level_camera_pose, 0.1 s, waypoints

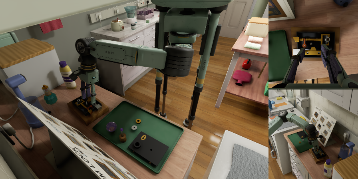R -243 477 572, -15 98 -15, -71 0 70, 50. Base. Camera 549, -3 61 79, 100 6 0
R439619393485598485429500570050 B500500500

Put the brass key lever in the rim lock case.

R439622393485598485429500571046 B500501500
